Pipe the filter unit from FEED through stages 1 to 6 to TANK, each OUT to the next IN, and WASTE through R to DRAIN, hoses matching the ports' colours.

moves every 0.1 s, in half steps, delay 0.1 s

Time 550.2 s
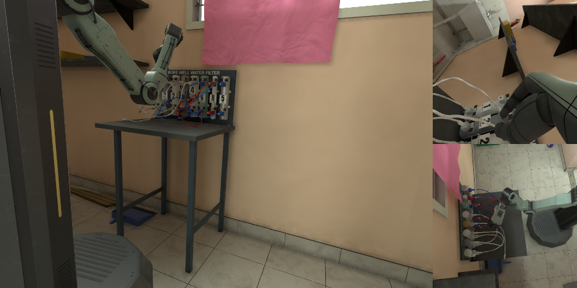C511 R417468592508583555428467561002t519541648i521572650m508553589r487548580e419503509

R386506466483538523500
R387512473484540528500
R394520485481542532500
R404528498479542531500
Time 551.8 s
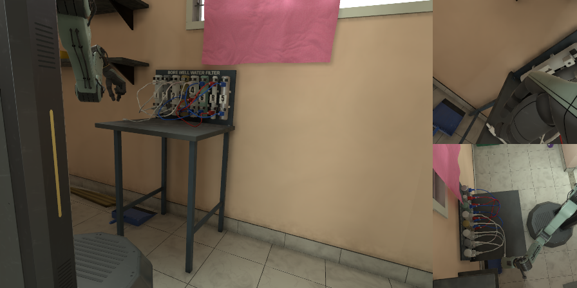C511 R348514601515597484550507587002t519541648i521572650m508553589r487548580e356500514

R530574496497520471500
R576564491501512481500
R601544488500504493500
R577522490
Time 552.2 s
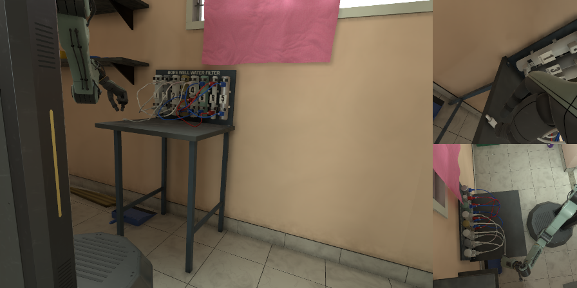C511 R362528599527594480558500581002t519541648i521572650m508553589r487548580e360506509

R529508495
R502500499
hold
hold
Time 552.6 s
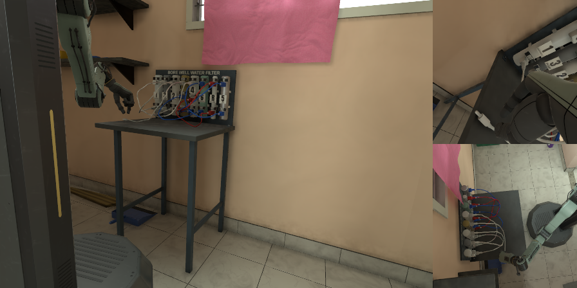C511 R366529598527594480558500581002t519541648i521572650m508553589r487548580e362508508

hold
R507522496t500501500i500498500
R512544493500502500500t500502500
R516546491t501513496i502487496m500500498r500501497
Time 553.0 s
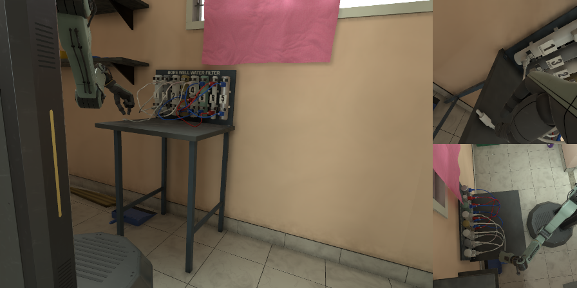C511 R368533598527594480559500581001t520541648i521570650m508553589r487548580e363509506

R512536493t500501500i500499500m500500501r500501500
R502522499t501505499i501495499m500500499r500500499
R490508506501500502500t501506498i501493498m500500496r500500496
R486502508509500511500t500499500i499500500m500500501r500500501
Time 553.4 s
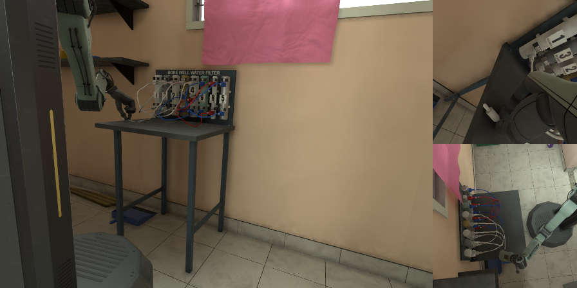C511 R368538597527594480559500581000t520547647i522565649m508553587r487549578e364511505

R491502505517500522500t500502500i500498500m500499500r500500501
R496500505524500534500i500498499m500500499r499500500
R494500506530500545500r500500497
R492504507534500547500t501503499i501497499m500500498
